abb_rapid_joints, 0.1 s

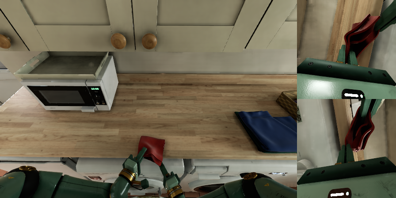R joints 29 20 -121 74 -42 -95 73, 303 -59 900, 91 40 -13, 12 5 99, 3. L joints 31 28 -107 93 -46 -73 53, 340 22 965, 85 -48 -21, -24 0 -97, 9. Torso joints 543. Base. Head 0 46. Camera 99 0 1583, 70 0 -72, 0 -100 0
T_ROB_R: MoveAbsJ [28.8,19.5,-121.3,73.8,-41.7,-94.6,72.9], vmax, fine, tool0;
T_ROB_R: g_MoveTo 2.8;
T_ROB_L: MoveAbsJ [31.2,27.5,-106.8,93.4,-46.3,-72.8,53.3], vmax, fine, tool0;
T_ROB_L: g_MoveTo 8.7;
Set_torso [543.4];
Set_base [0.0,0.0,0.0];
Set_head [0.1,45.8];

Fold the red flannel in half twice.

T_ROB_R: MoveAbsJ [30.7,20.9,-123.1,75.0,-43.2,-92.9,73.2], vmax, fine, tool0;
T_ROB_R: g_MoveTo 1.0;
T_ROB_L: MoveAbsJ [31.0,28.1,-106.8,94.0,-46.5,-73.0,53.3], vmax, fine, tool0;
T_ROB_L: g_MoveTo 5.8;
Set_base [0.1,0.0,0.0];
